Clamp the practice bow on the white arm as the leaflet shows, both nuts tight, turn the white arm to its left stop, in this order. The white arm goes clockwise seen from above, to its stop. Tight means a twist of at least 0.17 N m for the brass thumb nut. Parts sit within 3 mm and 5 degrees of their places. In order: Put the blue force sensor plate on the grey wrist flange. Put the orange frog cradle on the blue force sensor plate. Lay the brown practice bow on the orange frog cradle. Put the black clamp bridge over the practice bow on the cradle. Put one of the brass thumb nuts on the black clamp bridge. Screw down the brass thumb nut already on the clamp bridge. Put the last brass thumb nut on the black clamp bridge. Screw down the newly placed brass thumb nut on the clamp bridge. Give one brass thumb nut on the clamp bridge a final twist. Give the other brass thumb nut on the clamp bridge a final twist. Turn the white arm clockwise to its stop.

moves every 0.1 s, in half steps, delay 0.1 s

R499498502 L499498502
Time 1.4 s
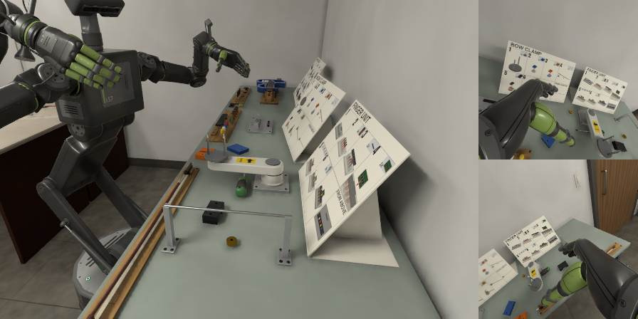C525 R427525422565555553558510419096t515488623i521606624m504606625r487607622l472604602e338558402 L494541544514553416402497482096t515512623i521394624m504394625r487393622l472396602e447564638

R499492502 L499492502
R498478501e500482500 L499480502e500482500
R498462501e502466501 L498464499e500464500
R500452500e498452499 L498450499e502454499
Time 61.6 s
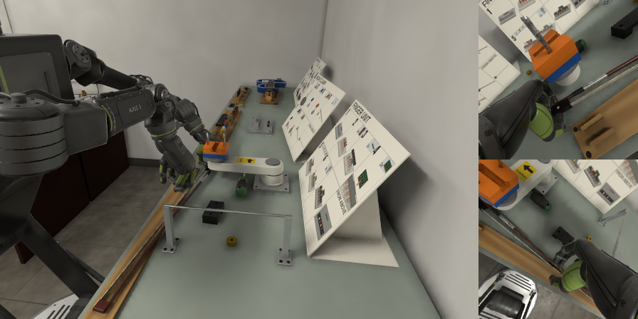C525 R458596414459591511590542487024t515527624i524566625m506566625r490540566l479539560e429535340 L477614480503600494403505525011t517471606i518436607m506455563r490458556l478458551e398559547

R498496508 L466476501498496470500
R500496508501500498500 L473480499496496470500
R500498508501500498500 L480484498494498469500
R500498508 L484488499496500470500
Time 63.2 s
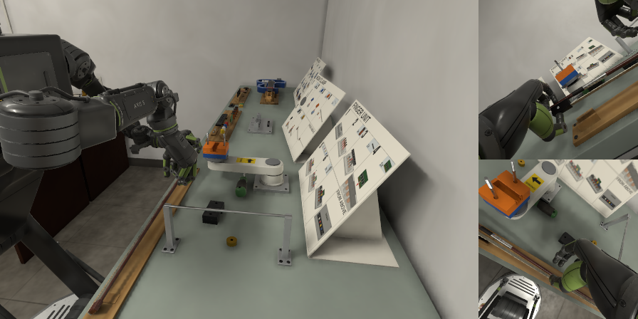C525 R459596421463592513591539487024t515527624i524566625m506566625r490540566l479539560e431536345 L467603480577562484440578517011t517471606i518436607m506455563r490458556l478458551e362572544

hold
R494512500t500501500i500499500m500499500
R489528501502502501500t500504499m500498499
R487542502t500501500i500501500m500499500
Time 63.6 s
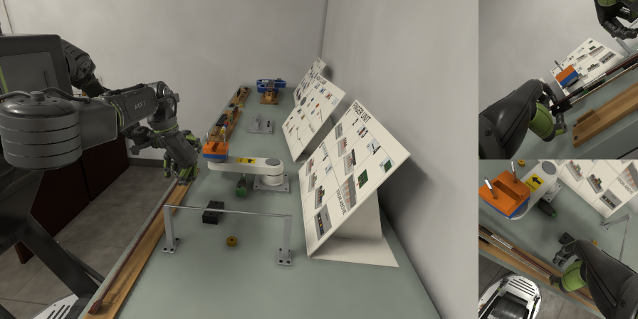C525 R458598422462592513591539487023t515528624i524565625m506566625r490540566l479539560e431538345 L467603480577562484440578517011t517471606i518436607m506455563r490458556l478458551e362572544

R487544502t500504499i500499500m500498500l500500499
R487536502t501508498i499497499m500497499r500500497l500500498
R489524501t501509498i499496499m500496499l501500497
R492512500t500496501i500500501m500501501r500500501l500500501
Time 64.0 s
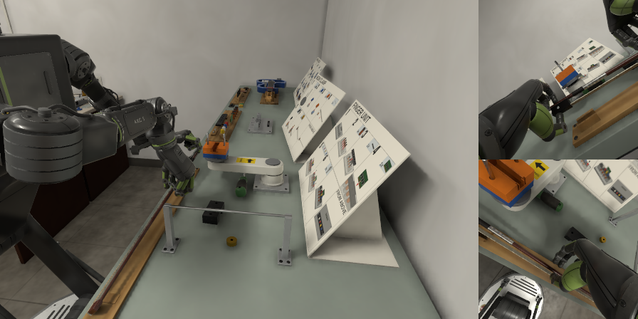C525 R456607423462592514591540487014t516534623i523563625m506563624r490540564l479539558e430543346 L467603480577562484440578517011t517471606i518436607m506455563r490458556l478458551e362572544

hold
Rm500503501
hold
Rt500501500i500498499m500499499
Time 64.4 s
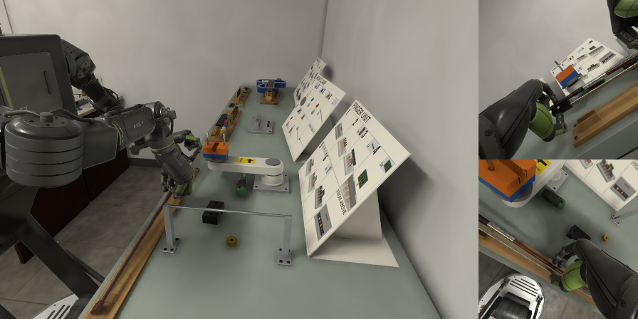C525 R455608423462592514591540487021t515529624i524564626m506565626r490540566l479539560e430543346 L467603480577562484440578517011t517471606i518436608m506455563r490458556l478458551e362572544

R501498498t500505499i500496499m500496499r500500499l500500499
R502498499t500505500i500494500m500495500r499500500l501500500
Ri500496500
Rt500502500i500496500m500496500r500500501
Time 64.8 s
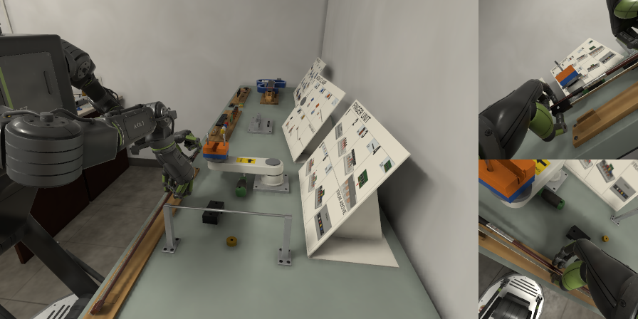C525 R456608423462592514591540487011t515533624i524559625m506560625r490540566l479539559e430543346 L467603480577562484440578517011t517471606i518436608m506455563r490458556l478458551e362572544

Rt500503500i500495500m500495500
Rt500504500m500495500
Ri500495500m500495500
Rt500499500i500499500m500495500
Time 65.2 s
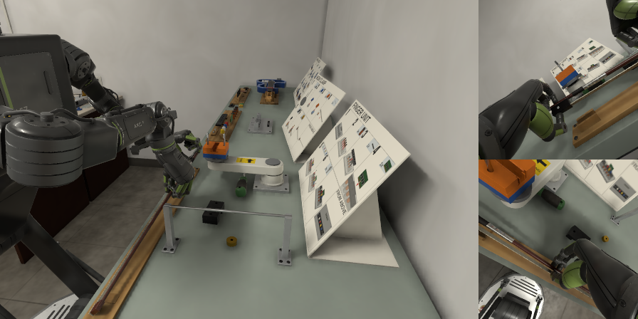C525 R456608423462592514591540487005t515535625i524555626m506555626r490540566l479539560e430543346 L467603480577562484440578517011t517471606i518436608m506455563r490458556l478458551e362572544

Rt500506498i499496498m500497498r500500499l500500499
Rt501515495i498494497m499496497r500500497l500500498
Rt502521492i498492496m499494495l500500497
Rt502519493m499493496r500500497
Rt502517494i498491497r500500497l501501497
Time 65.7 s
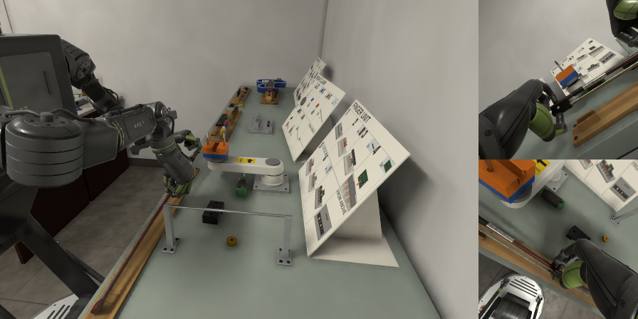C525 R456608423462592514591540487002t515538624i523554625m506554625r490540564l479539557e430543346 L467603480577562484440578517011t517471606i518436608m506455563r490458556l478458551e362572544

Rr500500497
Rr500500497l501501498
Rr500500497l500500498
Lt501497499i501505499r500499500
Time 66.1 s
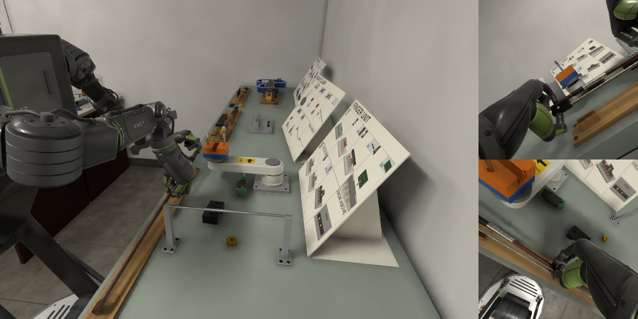C525 R456608423462592514591540487001t515538624i523554625m506554625r490540560l479540554e430543346 L467603480577562484440578517011t517471606i518436608m506455563r490458556l478458551e362572544

Rr500501498l500500498 Lt500499499i500502499
Lt500501500i500499500r500501500
Lt499504501i499497500r500501500
Rr499501499l500501499 Lt499506501i499495500
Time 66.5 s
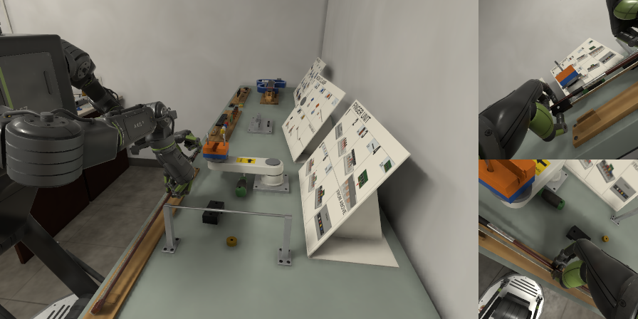C525 R456608423462592514591540487001t515538624i523554625m506554625r491541558l479540552e430543346 L467603480577562484440578517014t518473607i517434608m506455563r490458556l478458551e362572544

Lt499511500i499488499m500501505r500500503l500502503
Lt499508499i499491499m500502507r500501504l500501503
Rt501516494r500501499l500501499 Lt499504499m500502507r500501507l501502506
L496496499i500499500m500500506l501501503
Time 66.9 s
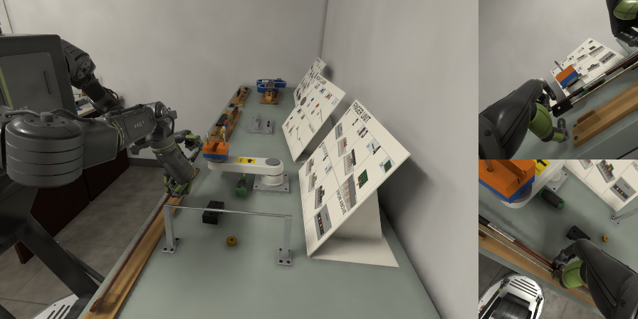C525 R456608423462592514591540487001t515538624i523554626m506554625r490542557l478541551e430543346 L467603480577562484440578517028t516483607i516424607m506457570r490459561l478460554e362572544

L487490501m500499504r500500504
L479480502m500499503r500500502l500500502
L473470507498500506500r500500502
L474466509497502516500r500500502
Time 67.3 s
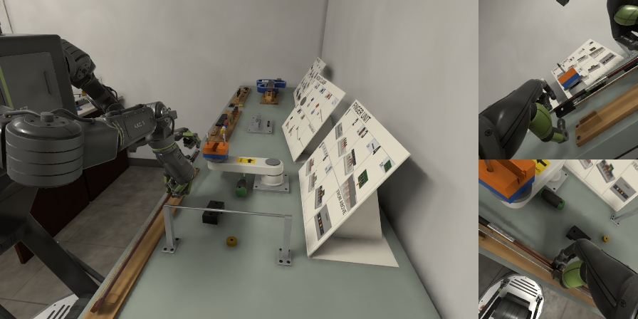C525 R456608423462592514591540487001t515538624i523554626m506554625r490542556l478542551e430543346 L463600481576563484439577517028t516483607i516423607m506457574r490460565l478460558e361567547

R496496499498500491500 L488468507495502526500l500500502
R496492499495502482500e503486503 L503476505493502531500e567410542
R496490499495502476500 L509480507494502534500e577398537
R496490499493500473500 L508482509494502536500l501501500e571394527
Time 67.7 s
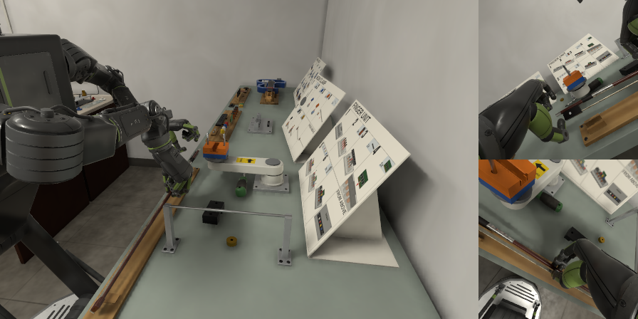C525 R456607423473596512595529485001t515538624i523554626m506554625r490542556l478542551e431541346 L462595483560578479424563516028t516483607i516423607m506456574r490460566l478460559e373548556

R494490498493500475500 L507482506494500534500e550418514
R494490500495502476500 L508484502494500534500e523452509
R494490500495502476500 L507482504493502533500
R494490498493500475500 L509480507493502533500
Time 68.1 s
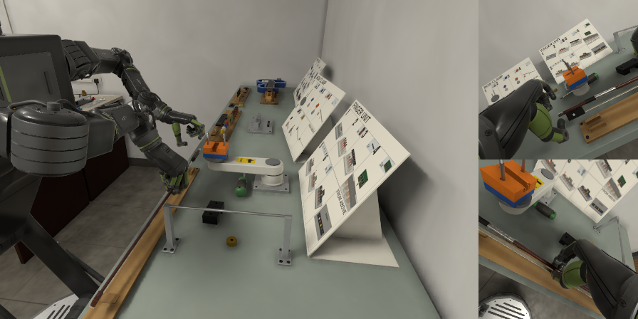C525 R456605423491599507598510483001t515538624i523554625m506554625r490542556l478542551e432540349 L463593484537589475410541515028t516483607i516423607m506456574r490460566l479461559e379536558

R494492498493500475500 L509482507493500533500
R496490499493500473500 L511482505493500533500
R496490499493502473500 L512482503492502535500
R494492498493502473500 L510482503494502536500
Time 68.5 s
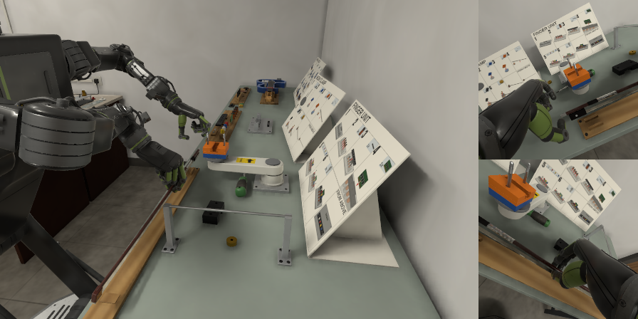C525 R456604423511599501598490483001t515538624i523554625m506554625r490542556l478542551e433540352 L465590485513594470403518514028t516483607i516423607m506456574r490460566l479461559e383532558

R494492500495500476500 L507484504494502529500
R494494498493500479500 L503488503495502524500
R496496499496500486500 L500492500497502516500
L499496498498500506500
